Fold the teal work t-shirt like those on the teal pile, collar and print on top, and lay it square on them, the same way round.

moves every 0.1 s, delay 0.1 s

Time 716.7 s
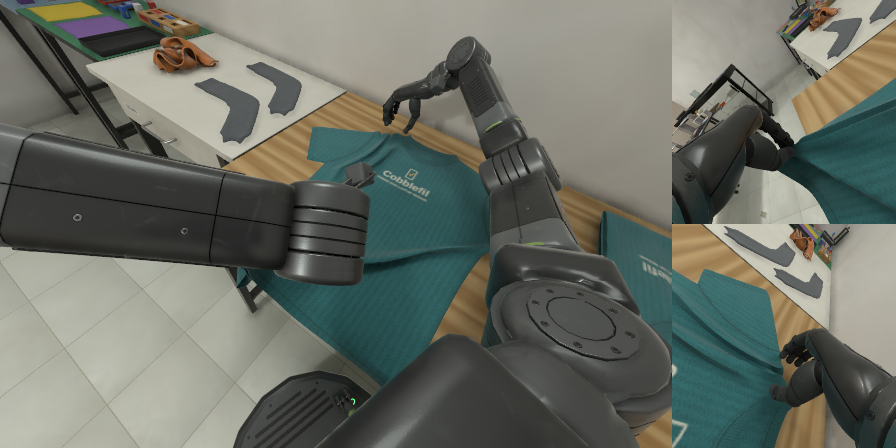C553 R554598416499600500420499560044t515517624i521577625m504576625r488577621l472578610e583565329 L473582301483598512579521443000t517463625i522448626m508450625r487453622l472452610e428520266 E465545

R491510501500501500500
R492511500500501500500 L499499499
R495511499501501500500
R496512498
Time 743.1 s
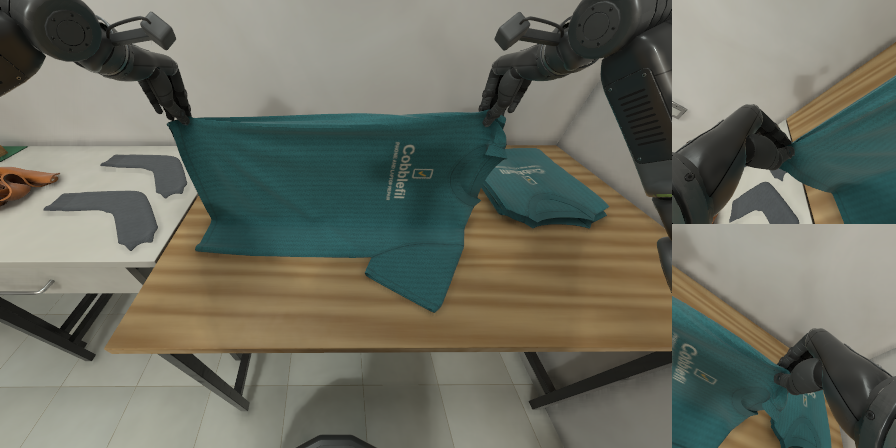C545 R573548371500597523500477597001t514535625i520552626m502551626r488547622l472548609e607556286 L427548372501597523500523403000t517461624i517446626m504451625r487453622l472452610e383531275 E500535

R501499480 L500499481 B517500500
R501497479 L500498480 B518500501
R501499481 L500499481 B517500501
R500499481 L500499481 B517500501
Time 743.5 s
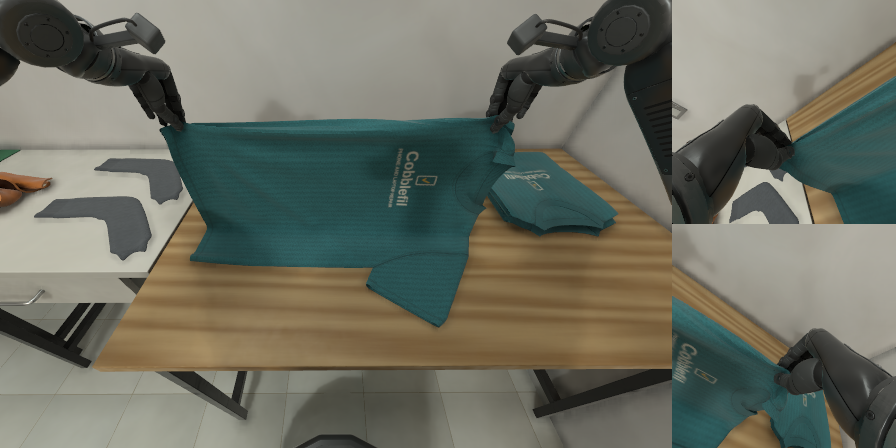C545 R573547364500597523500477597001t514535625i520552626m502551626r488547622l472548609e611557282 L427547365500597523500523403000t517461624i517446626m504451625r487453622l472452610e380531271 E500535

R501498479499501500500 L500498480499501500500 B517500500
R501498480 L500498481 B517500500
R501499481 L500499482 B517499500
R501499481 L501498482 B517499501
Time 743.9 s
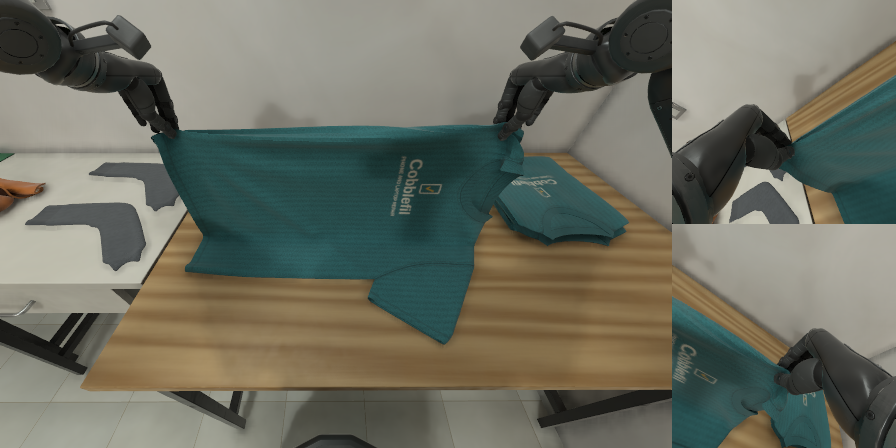C545 R573547356500597523501477597001t514535625i520552626m502551626r488547622l472548609e614557278 L427547357501597523499523403000t517461624i517446626m504451625r487453622l472452610e377532267 E500535

R502499481 L501498482 B516500501
R501499482 L501499482 B515500500
R500498482 L499499482 B515500500
R501498483 L500499483e494499489 B515500501
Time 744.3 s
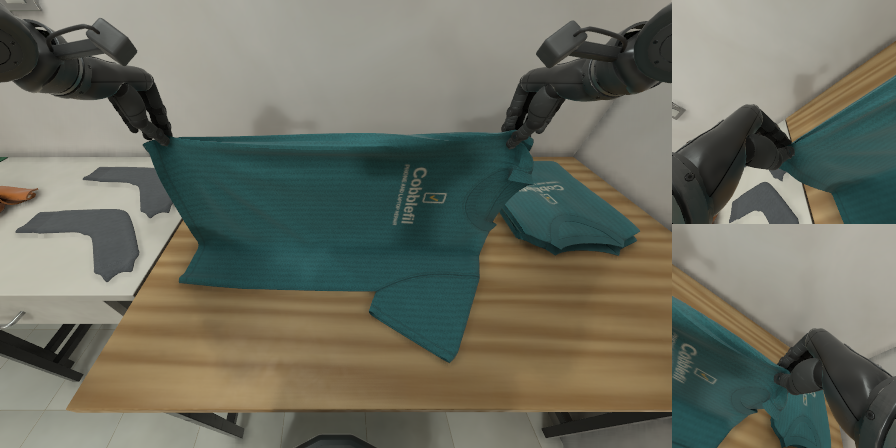C545 R573548349500597522501478597001t514535625i520552626m502551626r488547622l472548609e617558275 L427547351501597523499523403000t517461624i517446626m504451625r487453622l472452610e374533263 E500535

R501499484 L500499485 B514500501
R501499485 L500498485 B513500500
R501499485 L500499485 B513500500
R500498486 L500498487 B512500500
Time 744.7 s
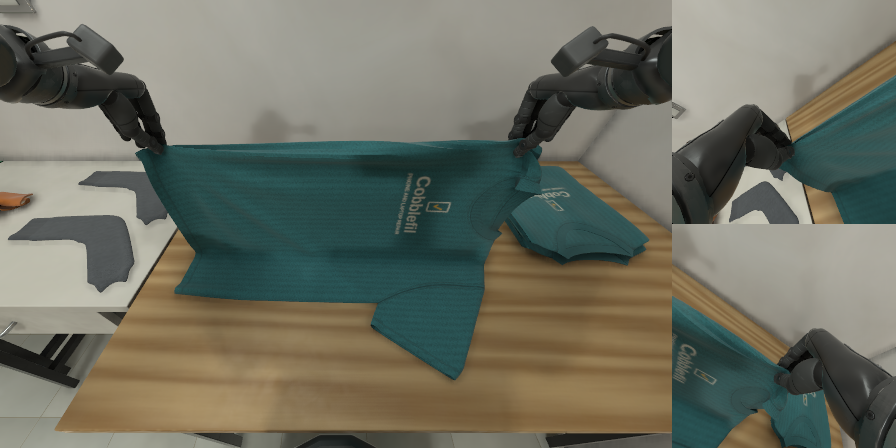C545 R573548343500597522501478597001t514535625i520552626m502551626r488547622l472548609e620558272 L427548345501597522499522403000t517461624i517446626m504451625r487453622l472452610e372534259 E500535

R500498487 L500499488 B511500500
R501499488 L500499489 B510500500
R501499489 L500498489 B509500501
R501499491 L500498491 B507500501
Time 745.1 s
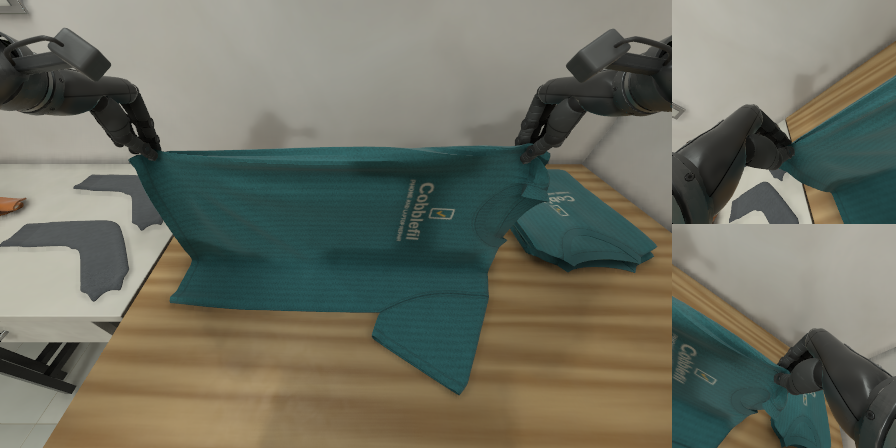C545 R573548338500597522501478597001t514535625i520552626m502551626r488547622l472548609e621558270 L427548340501597522499522403000t517461624i517446626m504451625r487453622l472452610e370534257 E500535

R500498492 L500499492 B506500500
R500498493 L500499493 B505500500
R500499494 L500499494 B505500500
R501499496 L500499495
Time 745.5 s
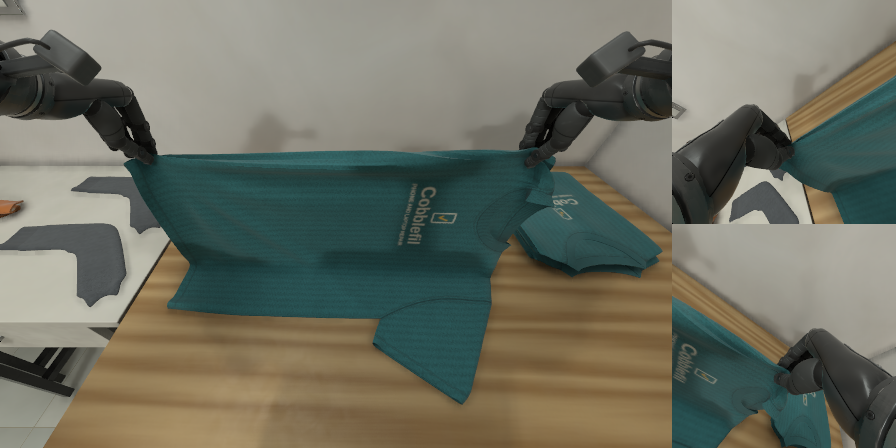C545 R573548335500597522501478597001t514535625i520552626m502551626r488547622l472548609e622558268 L427548337501597522499522403000t517461624i517446626m504451625r487453622l472452610e370535255 E500535

R501499497 B502500500
hold
hold
hold
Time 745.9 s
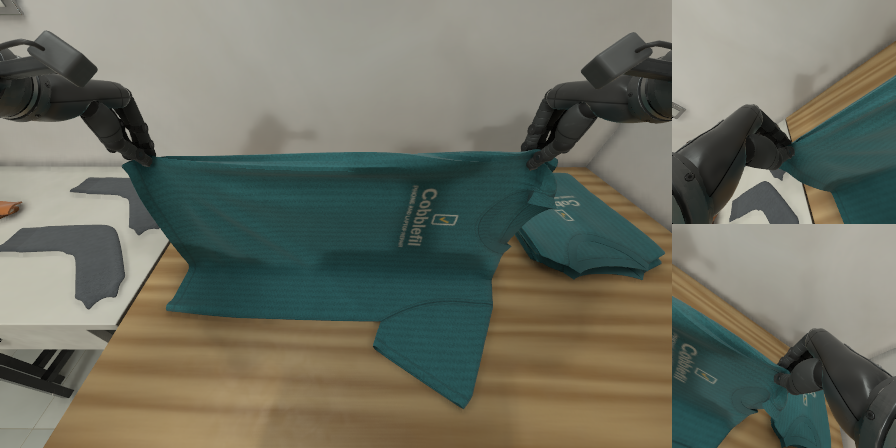C545 R573548334500597522501478597001t514535625i520552626m502551626r488547622l472548609e623558268 L427548336501597522499522403000t517461624i517446626m504451625r487453622l472452610e369535255 E500535

R500499499 L500499499
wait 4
R500501503 L500501503
R500503508499500500500 L500503507499500500500
R500507513498500500500 L500507512497500500500
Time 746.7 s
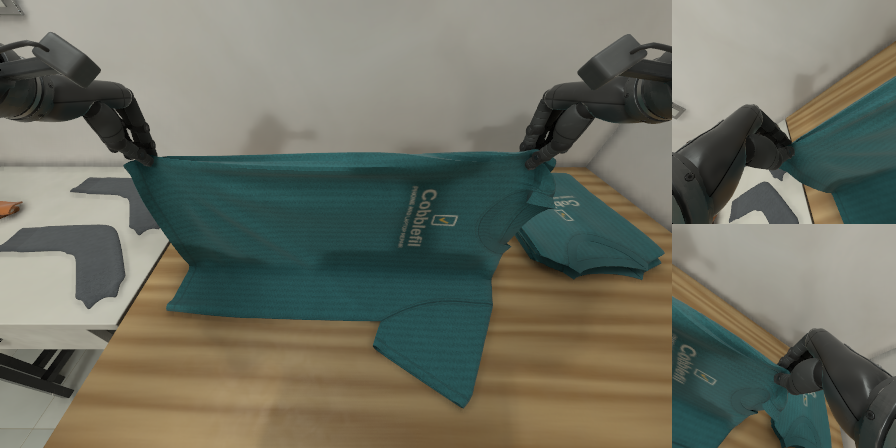C545 R573548335500598522501478598001t514535625i520552626m502551626r488547622l472548609e622559268 L428548337501598522499522403000t517461624i517446626m504451625r487453622l472452610e369535255 E500535

R500509516497500500500 L500509516497500500500
R501512519496500500500 L500513520497500501500
R501514522496500500500 L499514522497500501500
R500516523496500500500 L500516523496500500500
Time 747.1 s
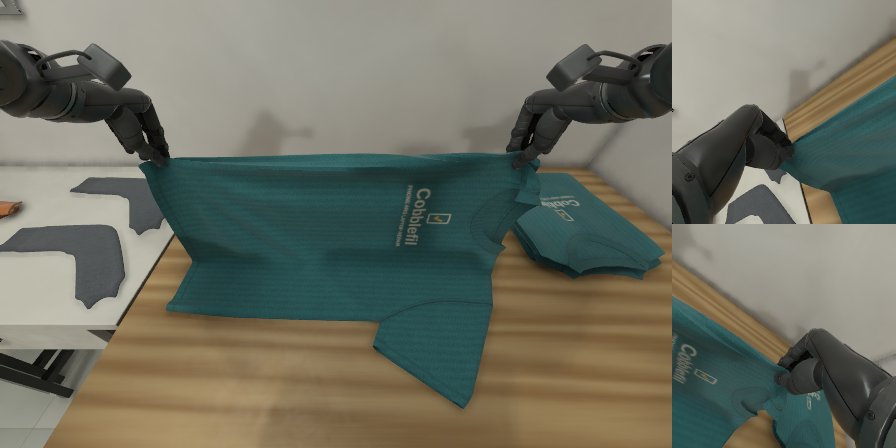C545 R573553342500599517501483599001t514535625i520552626m502551626r488547622l472548609e620560271 L428553344500598518499518402000t517461624i517446626m504451625r487453622l472452610e371535260 E500535

R500517522497500500500 L500516522496500500500
R500517521497500500500 L500517521496500500500
R501517520497500500500 L499517520497500500500
R501518520497500500500 L499518520497500500500e508502513
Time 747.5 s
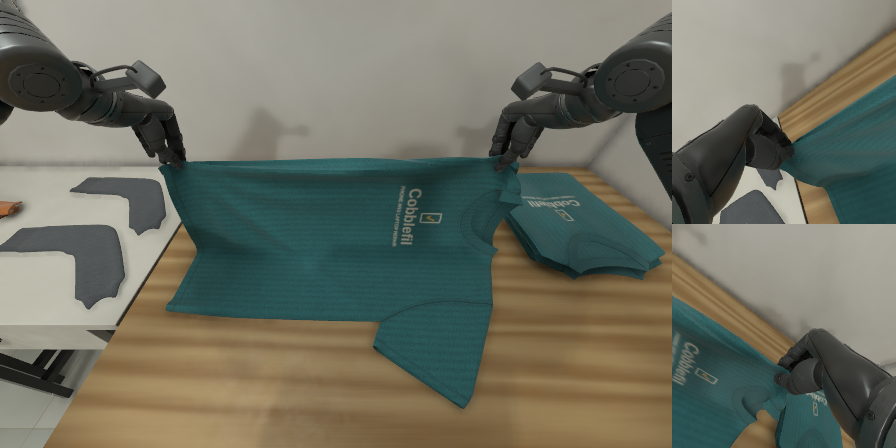C545 R573560351500599512501488599001t514535625i520552626m502551626r488547622l472548609e617562275 L428560353500599511499511401000t517461624i517446626m504451625r487453622l472452610e375536266 E500535

R500519519497500500500 L500519519497500500500e509500514
R500521518496501500500 L500520519497500500500
R501522517496501500500 L500521517496500500500
R501521516496500500500 L500522516496500500500
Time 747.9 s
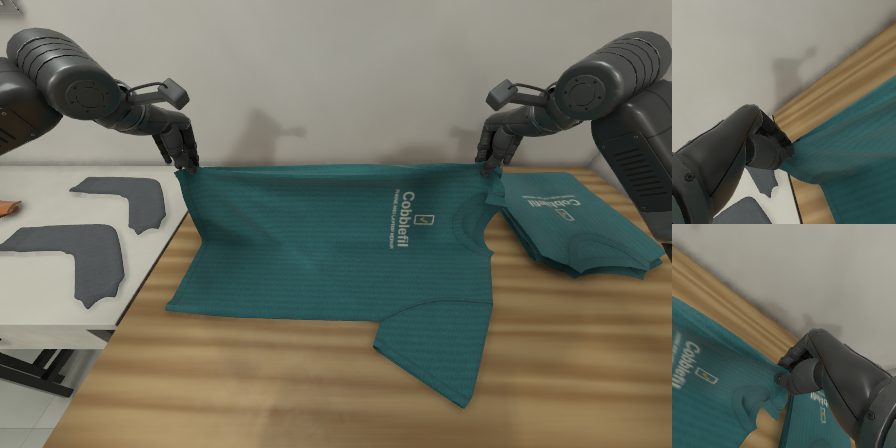C545 R574569359500600506501494600001t514535625i520552626m502551626r488547622l472548609e613564278 L428568361500600507498507400000t517461624i517446626m504451625r487453622l472452610e378536271 E500535

R500522515497500500500 L500523515497500500500
R500522515497500500500 L500523514497499500500
R500522515498500500500 L500522515
R500522516 L500522516498500501500
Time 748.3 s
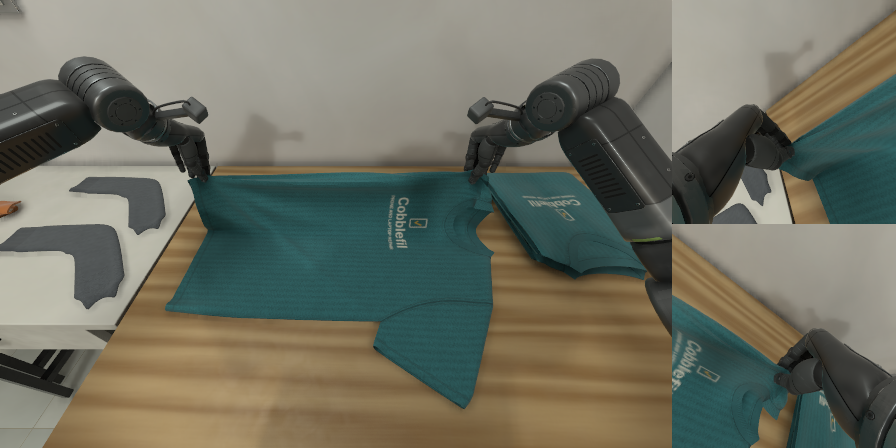C545 R574578366500600501501499600001t514535625i520552626m502551626r488547622l472548609e610567281 L428578367500600501499501400000t517461624i517446626m504451625r487453622l472452610e382539276 E500535

R501521517499500500500 L500520517
R501520519 L500519519
R501518520 L500518520e513506513
R500517521 L499517521e515504514
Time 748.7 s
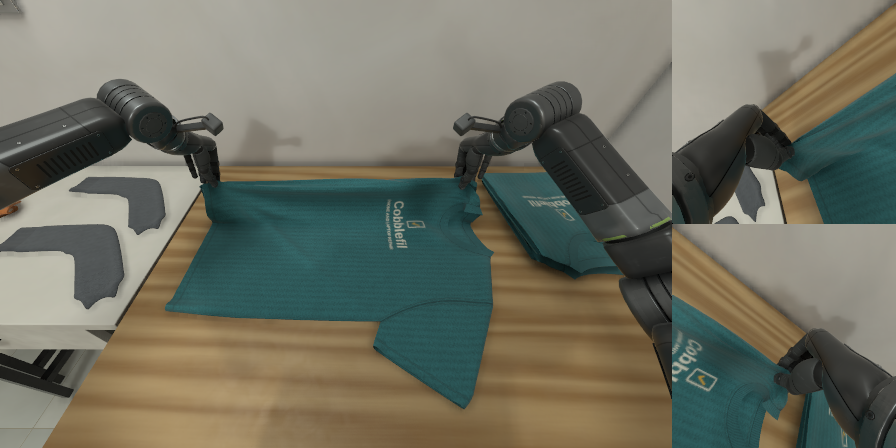C545 R574587373500600499501501600001t514535625i520552626m502551626r488547622l472548609e606570284 L428587375500600500499500400000t517461624i517446626m504451625r487453622l472452610e387543282 E500535

R500515521 L499515521e516507515
R500516521 L500516522e518509516
R500516521 L500517522
R501517521 L500517521
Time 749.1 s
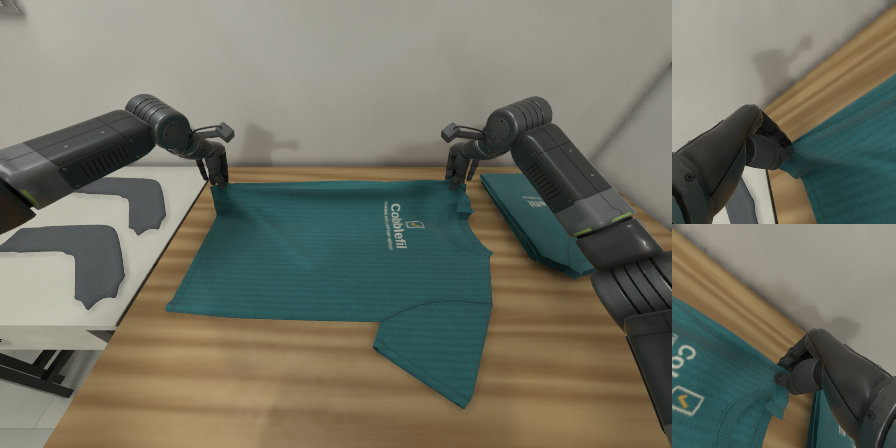C545 R574594382500600499501501600001t514535625i520552626m502551626r488547622l472548609e600571288 L428594384500600499498499400000t517461624i517446626m504451625r487453622l472452610e393545288 E500535

R501518520 L500518519
R500519518 L500519518
R500519517 L499519517
R500518515 L500518515
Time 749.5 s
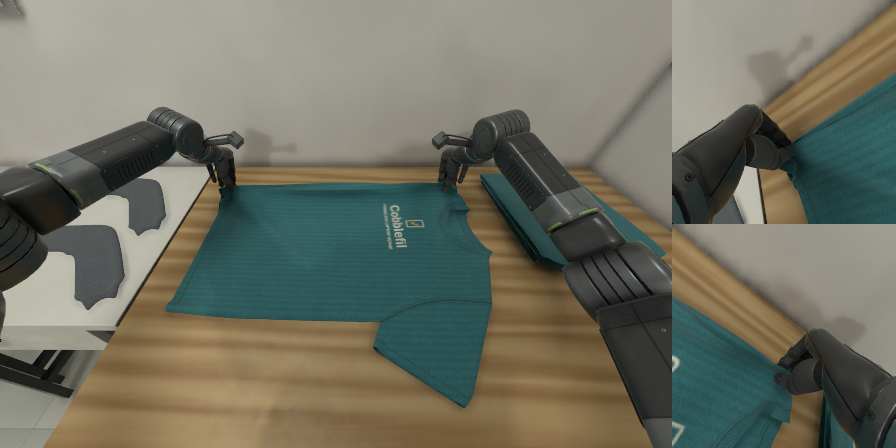C545 R574603391499600499501501600001t514535625i520552626m502551626r488547622l472548609e594572292 L428602392500600499499499400000t517461624i517446626m504451625r487453622l472452610e400550293 E500535

R500515513 L500515513
R500511509 L500511509
R501507505 L500507505
R501503502 L499504502
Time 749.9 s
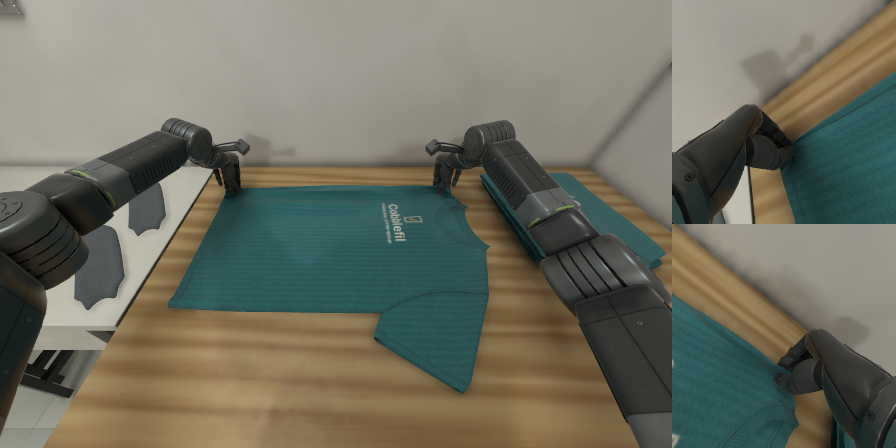C545 R574609396499600499501501600001t514535625i520552626m502551626r488547622l472548609e587572295 L428609398500600500499500400000t517461624i517446626m504451625r487453622l472452610e407554297 E500535

hold
L500499499
hold
hold
hold
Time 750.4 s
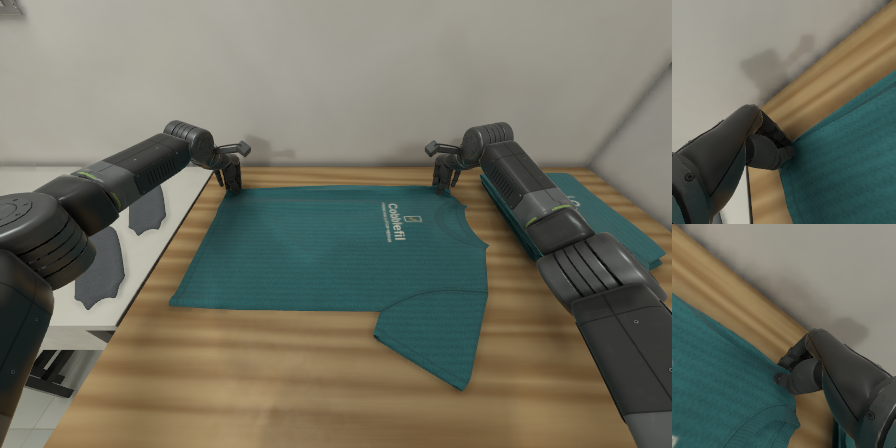C545 R574609396500600500501500600001t514535625i520552626m502551626r488547622l472548609e586572295 L428610398500600500499500400000t517461624i517446626m504451625r487453622l472452610e409555298 E500535

R500499498
R500499500t503526490i500486495m502494497r500503500l499503501 L500498500t501479491i503516494m500503498r500498501l499497500
R500499504501500499500t502509496i501501499m501506499r500508500l497512502 L499498504t499496497i503502498m500491500r500491501l498489501
R500498506t501489499i501517501m500523501r499524501l499524501 L500498507t498515500i503484500m500481501r498473502l499476501
R500495506t501481499i501519499m501524499r499526501l501524500 L500496507t497522501i500481500m500478501r499471501l500476500
R500492505t500478500i500523498m501519499r500518500 L501493504t498523501i500478499m500484500r501481499
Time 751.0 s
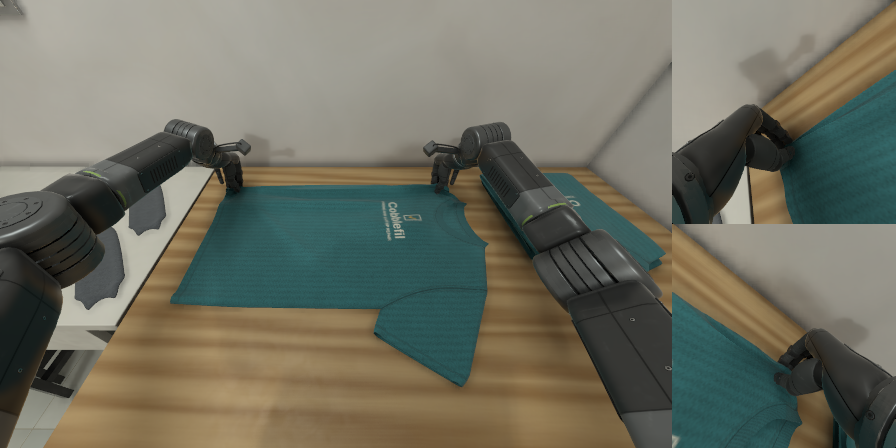C545 R574610398500600500501500600006t515536624i521556626m503558626r487556622l470560611e585571296 L428609400500600500499500400005t517462623i520443626m504443625r487443623l470441611e412556299 E500535

R499490502t500488500i500513499m501508499r501510499l501509499 L501490501t499512500i500489499m500489500l502492499
R500490500i500506500m500502500l501504499 L500489499i500496499l501495499
R500489499t500501500 L500489499l501497499
R499490499t500501500i500499500 L500490499t500499500
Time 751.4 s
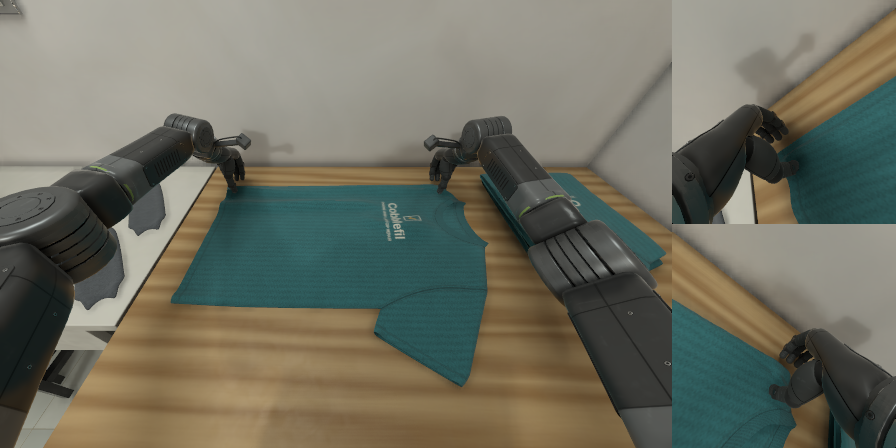C545 R574607400500600500501500600046t515516624i521577625m504577626r488576622l472578609e582568298 L428607402500600500499500400044t515483624i521423625m504425625r488424622l472423610e414555300 E500535

R499490499l500501500 L501490499t500499500
R500489499 L501489498
R500488498 L500488498
R500490498 L500490498
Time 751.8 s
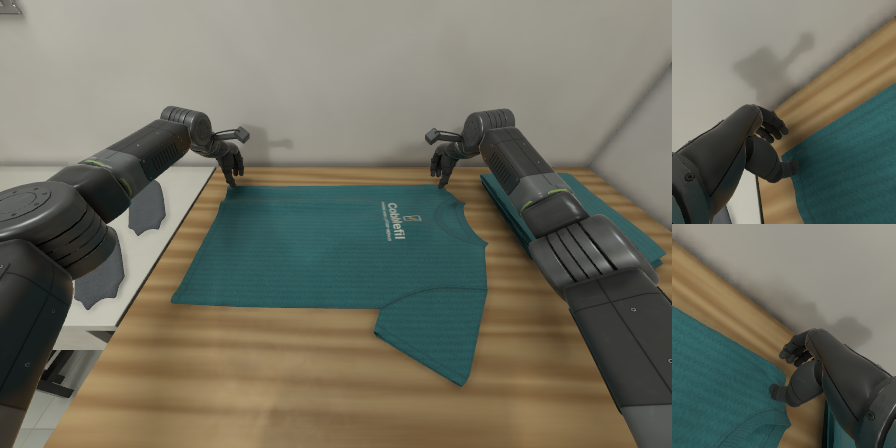C545 R574603400500600500501500600044t515517624i521577625m504577626r488577622l472579609e582566298 L428603402500600500499500400044t515483624i521423625m504424626r488424622l472421609e415553300 E500535

hold
R500498498
L500499498
hold
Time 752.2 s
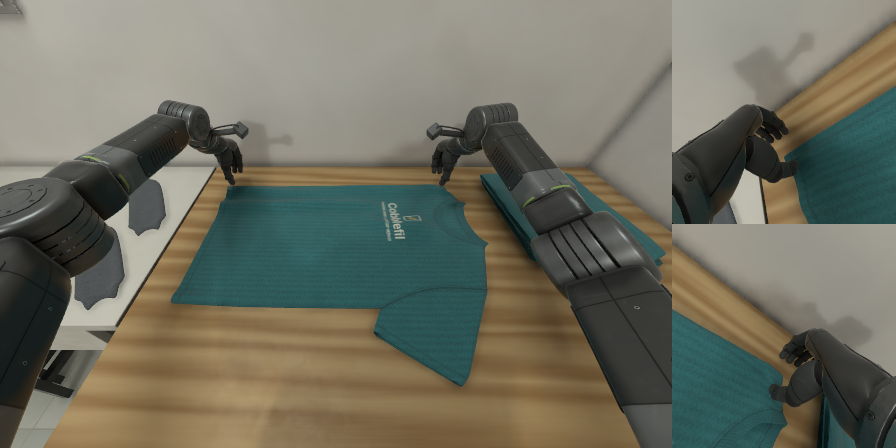C545 R574601400500600500501500600044t515517624i521577625m504577626r488577622l472579609e582565298 L428601402500600500499500400044t515483624i521423625m504424626r488424622l472421609e415552300 E500535

hold
hold
L501498498
R501499498 L501498497
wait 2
